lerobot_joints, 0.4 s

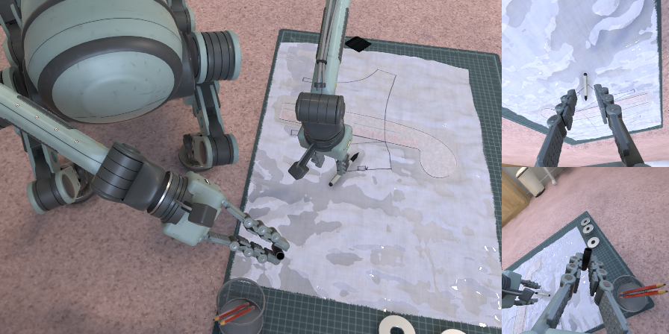R joints 21 6 -49 68 -124 28 2, 563 160 240, 40 74 -54, 42 -68 -60, 11. L joints 13 40 -49 80 31 -83 -13, 363 368 116, -21 32 -92, -74 -67 -7, 34. Torso joints 21. Camera 860 14 850, -58 21 -79, 33 95 2
{"right_j1.pos": 20.8, "right_j2.pos": 5.8, "right_j3.pos": -48.6, "right_j4.pos": 68.2, "right_j5.pos": -124.3, "right_j6.pos": 28.1, "right_j7.pos": 2.5, "right_grip.pos": 10, "left_j1.pos": 13.0, "left_j2.pos": 40.1, "left_j3.pos": -49.3, "left_j4.pos": 79.5, "left_j5.pos": 30.8, "left_j6.pos": -83.1, "left_j7.pos": -13.2, "left_grip.pos": 29, "t1.pos": 21.0}

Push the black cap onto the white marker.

{"right_j1.pos": 20.7, "right_j2.pos": 5.8, "right_j3.pos": -48.6, "right_j4.pos": 68.2, "right_j5.pos": -124.2, "right_j6.pos": 28.1, "right_j7.pos": 2.4, "right_grip.pos": 0, "left_j1.pos": 13.7, "left_j2.pos": 36.2, "left_j3.pos": -55.5, "left_j4.pos": 71.4, "left_j5.pos": 23.7, "left_j6.pos": -79.5, "left_j7.pos": -18.0, "left_grip.pos": 29, "t1.pos": 21.0}
